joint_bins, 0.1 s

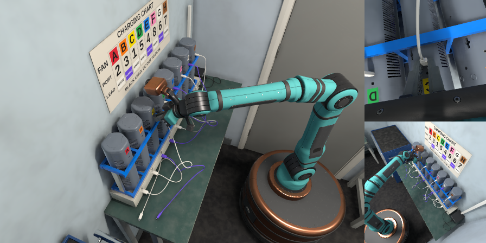R joints -39 4 88 -33 47 45, 727 429 1106, 76 11 -64, -14 99 0, 11. Camera 308 947 1833, 33 -57 -75, -87 -50 0

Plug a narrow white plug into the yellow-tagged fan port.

128 128 128 128 128 128 60
